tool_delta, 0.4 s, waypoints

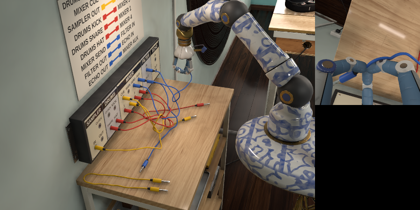R 87 802 1452, -1 100 0, -44 0 -90, 0, tips 0 -10 132, 5 3 133, -6 3 132. Base. Camera 896, -3 56 83, 100 5 0

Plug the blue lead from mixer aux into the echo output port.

R483524500500497467500t500508494i491495492m511494491 B500500500
